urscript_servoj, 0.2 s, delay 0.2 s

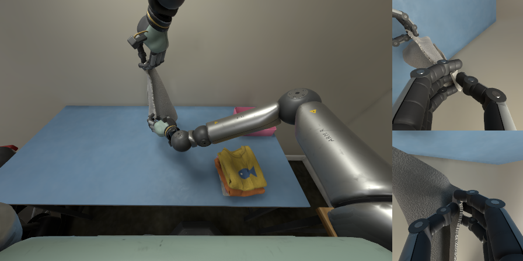R joints 89 12 -117 107 12 -55 6, 585 192 167, 75 61 -26, -63 78 0, 2, tips 0 -7 144, 23 3 144, 0 12 147, -23 4 144. L joints 148 -8 -144 77 -79 38 24, 624 181 412, 32 53 -78, 39 68 62, 0, tips 0 6 143, 23 -3 144, 0 -12 148, -23 -5 144. Torso joints 656. Base. Head 0 49. Camera 133 0 600, 66 0 -75, 0 -100 0
servoj([1.5563, 0.2024, -2.0392, 1.8660, 0.2071, -0.9572, 0.1096]) # right
rq_move(251) # right
set_thumb([0.000, -0.007, 0.144]) # right
set_index([0.023, 0.003, 0.144]) # right
set_middle([0.000, 0.012, 0.147]) # right
set_ring([-0.023, 0.004, 0.144]) # right
servoj([2.5909, -0.1332, -2.5128, 1.3465, -1.3858, 0.6617, 0.4161]) # left
rq_move(255) # left
set_thumb([0.000, 0.006, 0.143]) # left
set_index([0.023, -0.003, 0.144]) # left
set_middle([0.000, -0.012, 0.148]) # left
set_ring([-0.023, -0.005, 0.144]) # left
set_torso([0.656])
set_base([0.000, 0.000, 0.0000])
set_head([0.0017, 0.8493])

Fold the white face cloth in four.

servoj([1.5590, 0.2206, -2.0237, 1.8763, 0.1705, -0.9318, 0.1209]) # right
rq_move(255) # right
set_thumb([0.000, 0.003, 0.138]) # right
set_middle([0.000, 0.002, 0.144]) # right
set_ring([-0.023, 0.001, 0.143]) # right
servoj([2.5791, -0.1307, -2.5168, 1.3134, -1.4029, 0.6917, 0.4268]) # left
set_thumb([0.000, -0.004, 0.138]) # left
set_middle([0.000, 0.000, 0.143]) # left
set_ring([-0.023, -0.003, 0.144]) # left
set_base([0.000, 0.000, 0.0001])
set_head([0.0046, 0.8503])
